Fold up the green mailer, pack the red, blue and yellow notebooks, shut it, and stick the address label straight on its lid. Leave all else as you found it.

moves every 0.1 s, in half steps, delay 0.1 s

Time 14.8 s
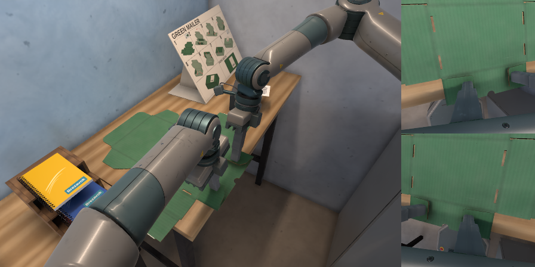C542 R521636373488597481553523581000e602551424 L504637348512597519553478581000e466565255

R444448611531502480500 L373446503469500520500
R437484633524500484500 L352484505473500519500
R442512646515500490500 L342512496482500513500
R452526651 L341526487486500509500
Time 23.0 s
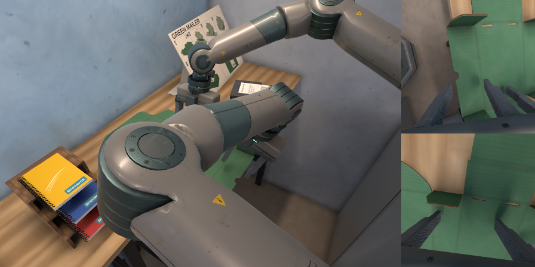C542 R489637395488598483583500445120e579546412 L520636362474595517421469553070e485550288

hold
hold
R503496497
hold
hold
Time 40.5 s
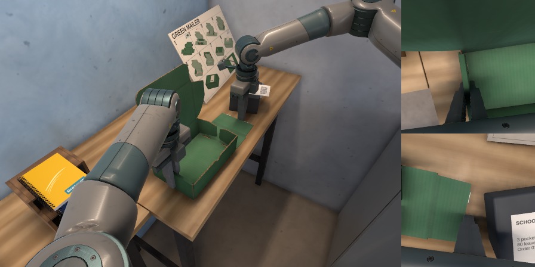C542 R533642426500600501553499584000e615552428 L475638351499600501559500581009e468567265

R488452479514500553500e605500512
R482436468488510558500e618512511
R475422456461516555500
R464414445441514542500
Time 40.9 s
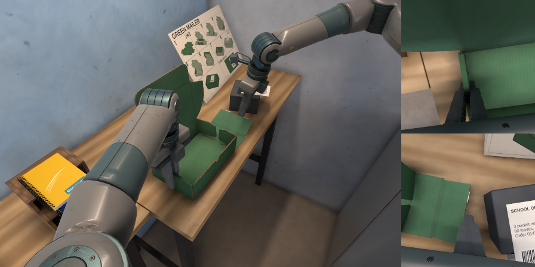C542 R531634423474596506555510583000e633552430 L475638350499600500559501581009e469567265

R458416439435504527513
R451428437443492509500
R445440435454484492537
R440458433466482485500e395486493
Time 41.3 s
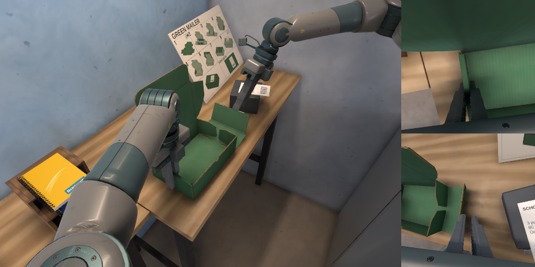C542 R524622415462589477554542573027e633554430 L475638350499600500558500581009e469567265

R439472429477484483529
R435500424
R432520421495496493506
R437534423502500495500
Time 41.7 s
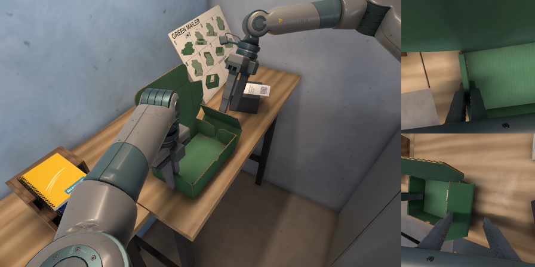C542 R516618405471588463552547571068e621552429 L475638350499600500558500581009e469567265

R446536431508500493494e418490480
R460538445522500485500e410468470
R472540459536500476496e396450456
R485548478546500468500e386448447
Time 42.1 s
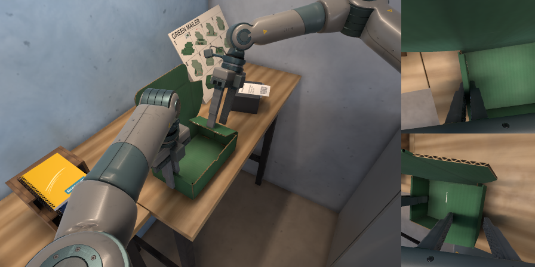C542 R506624393477592468554540574064e603548424 L475638350499600500558500581009e469567265

R498552494549500464491e388454442
R507552508544500468500e403466447
R511548513538500475486
R512540515524500484500 L504508500499502498500
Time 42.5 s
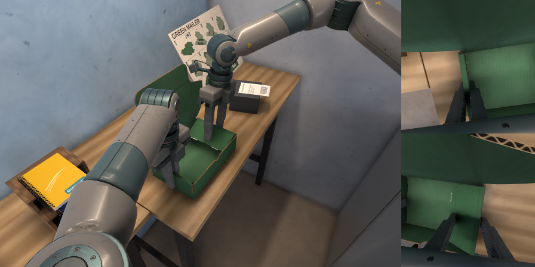C542 R506632392495600492559509581044e588541416 L475638350499600500558500581009e469567265

R509534512512500491489
R509520512
R507510508502500499490
R511498511500500500493
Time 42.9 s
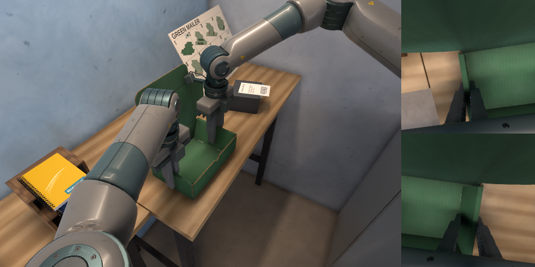C542 R507637394500600500559500581031e585542414 L475638350499600500558501581009e469567266

R511494513500502500490
R511494511502502499490
R508496510502502499490
R504498505504500499491
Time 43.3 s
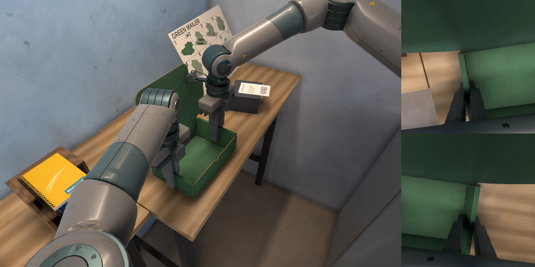C542 R508636395499600499559501581019e587542416 L475638351499600500558500581009e469567266

R503498503503500497492
R501498502503500497494
R499498498502502499495
hold
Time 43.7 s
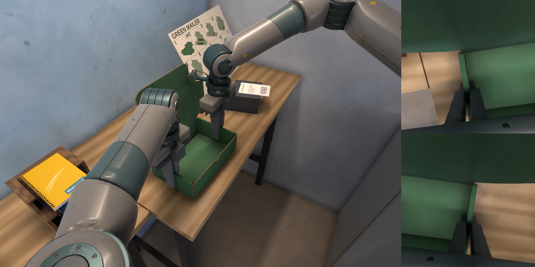C542 R508636396500600500558500581009e587542416 L475638351499600500558500581009e469567266

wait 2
R499512498
R499526498
R499540498
R499550498 L504508499499502498515
R499552498
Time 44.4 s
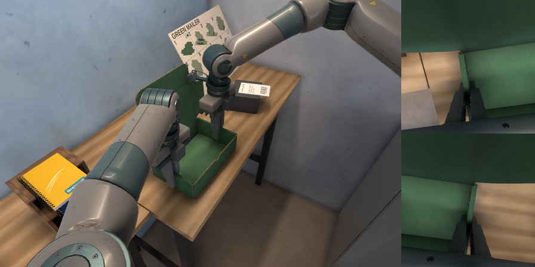C542 R508636396500600501558499581008e586542416 L475638351499600500558500581009e469568266

hold
R502548499497502499500
R501544497 L496492501500500500504
R501530497 L496444501
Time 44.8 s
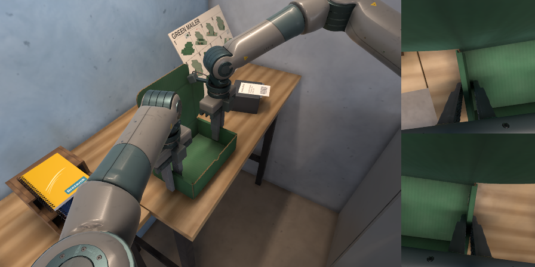C542 R508637396499600501559499581009e586543416 L476639350500600500559500581024e469568266

R501518497 L494394496502500499521
R501516497 L483368472503498501500e496420467
Re493506498 L467378442504498505534
L442418404506496511500
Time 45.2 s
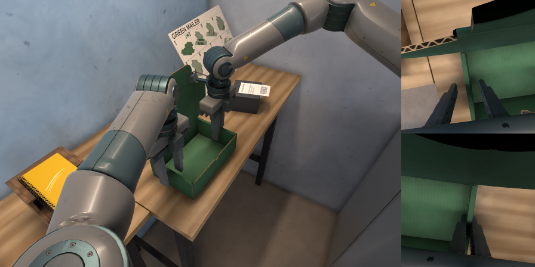C542 R508637396499600501559500581009e587543416 L475627350499600501559500581049e469561264

L420458379509496514529
L395492371509494514500
L379506377509494514520
L364512389509496512500
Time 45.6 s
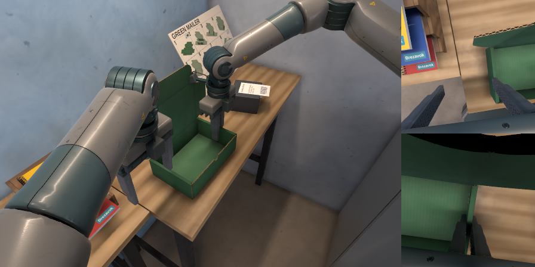C542 R508637396499600501559500581009e587542416 L464617333492600505557500582108e464555244

L363512404506496511500
L398510434
L443504464502498506500
hold
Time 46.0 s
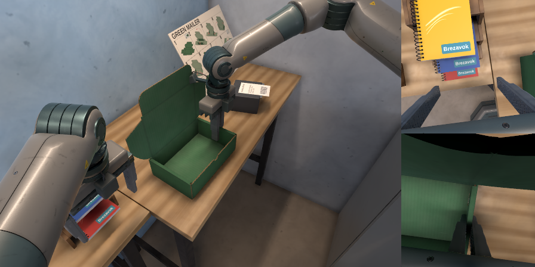C542 R508637396499600501559500581009e587542416 L441619316487599510555499584128e462559225

hold
hold
hold
hold
L501502502
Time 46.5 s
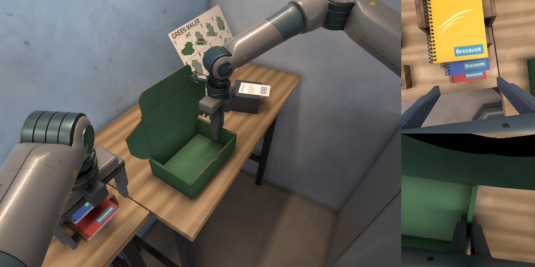C542 R508637396499600501559500581009e587542416 L440619315485598510555500584128e462559224

L500502504
hold
hold
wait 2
L489538506500500500494
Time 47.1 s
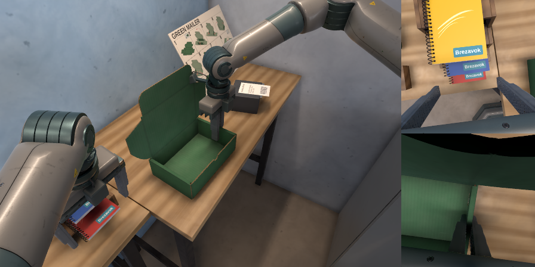C542 R508637396499600501559500581009e587542416 L440619315485598510555500584128e462559225

L478572510500500500486
L478574510e496532519
R502514499499500498515 L485546506500500500479e498520511
hold
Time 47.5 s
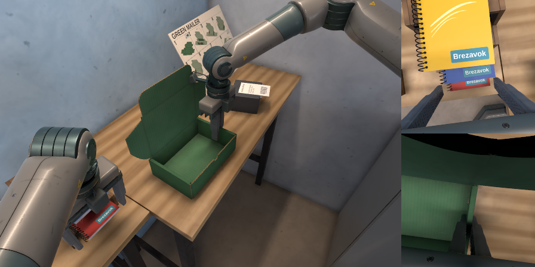C542 R508637396499600501559500581011e587542415 L437629317486598510555500584098e461563227

hold
hold
R503488497498500501504 L503500497500500500493
R503444497 L517492487500500500504
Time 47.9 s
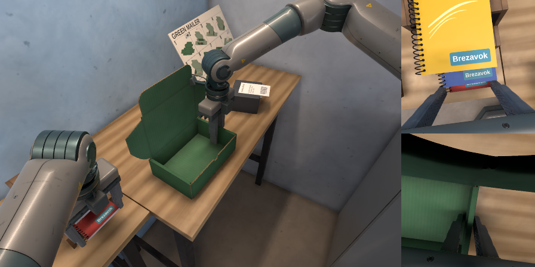C542 R508639396500600501559499581028e586543415 L437629317485598510555500584098e461563226

R504396500500502500503 L535484474
R515358511500510500500e531436491 L573480451
R531350527500524500500e547430493 L609480431500498500500
R557366553500546500500 L632484426500494500500
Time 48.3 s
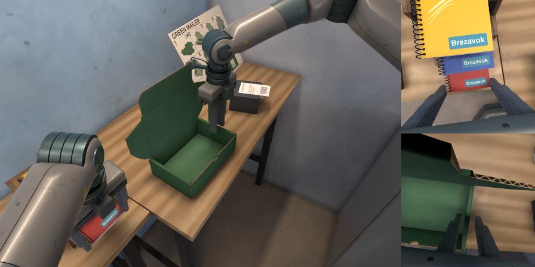C542 R510621398500600500563500578031e592534415 L445627311485598510555500584098e461562219

R575390579500568500503 L638484441499484498500
R575412591500584500500 L621482491499456498500e501478525
R565428593500594500500 L597480542499426496500e500470590
R546440583500602500500e543488507 L578478586499402498500e503464644
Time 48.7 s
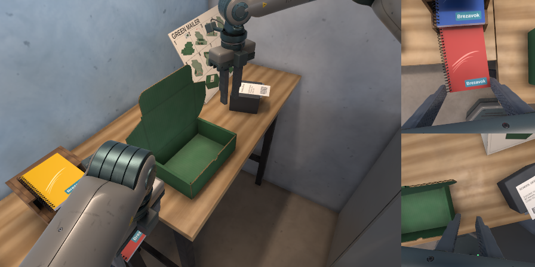C542 R520606409500600500586500551034e603528417 L464625305484598508543499590098e462560214

R530452574500606500500e526496505 L567476609499392498500
R520456565500610500500e513492499 L562474618500388500500
R514456561500610500500e503498501 L563476621501390502500
R512456560500610500500e498502501 L563480628503402501500
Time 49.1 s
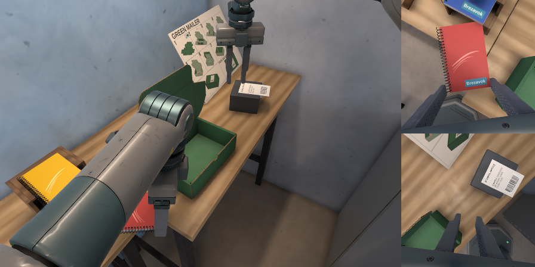C542 R524598421500600500600500494034e610525418 L474622323484599497484501599098e463554239

R511458558500604500500 L566484633503418501500
R507470542500576500500 L565490644503436501500
R504482522502544499500 L565496649501448502500
L566502652503458501500
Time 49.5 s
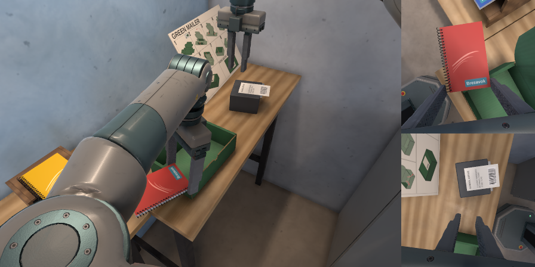C542 R526592430500600499583500444034e611525418 L484620345487599490442501581098e471552266

R501498497502504499500 L564504653503460501500
L564506653503462501500
R500498496 L562504646503464501500
L546504604503476503500
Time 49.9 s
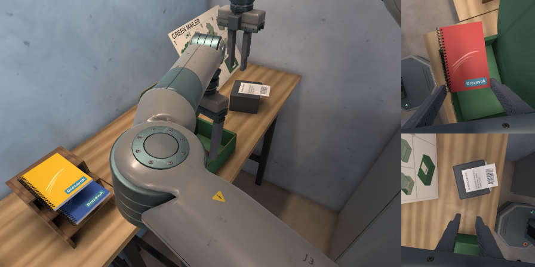C542 R526592431500600500581500441034e611524417 L495620370490599486425501566098e486553292

L526500557
L506498517503496503500
hold
hold
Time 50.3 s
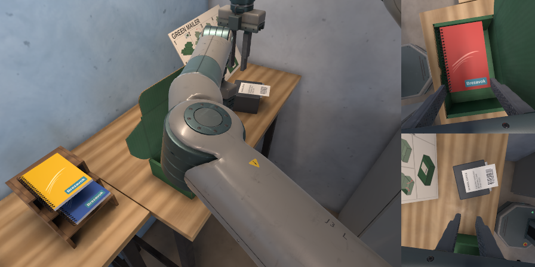C542 R526592431500600500581500441034e610524417 L499621381489599487419499559098e498555304

hold
L501500497498500501500
hold
R504498499 L500498496
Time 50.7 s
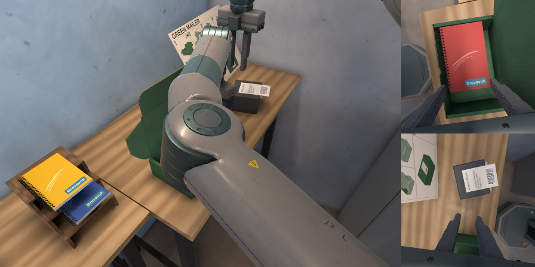C542 R526592431500600500581500441034e610524417 L499621381490599487419500559098e498555305

hold
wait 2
L494530502500498500500
L488562507
L488590507
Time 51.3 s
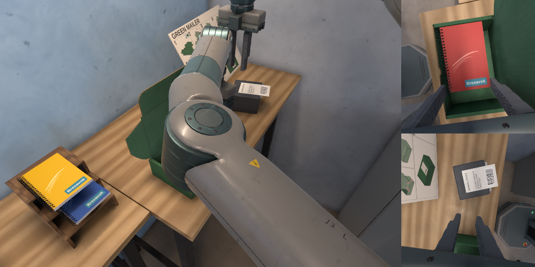C542 R526592431500600500581500441034e611525417 L499623381490598486419500559098e499558306

L491594504
L496578500504500499500
L500556496506500498500
L500530496
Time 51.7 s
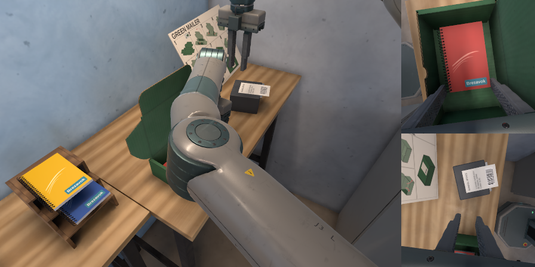C542 R526592431500600500581500441034e611525417 L497636383490599486419500558098e498564306

L500514496504500499510
L501504497502500499507
L501492497
L501442497498500501500
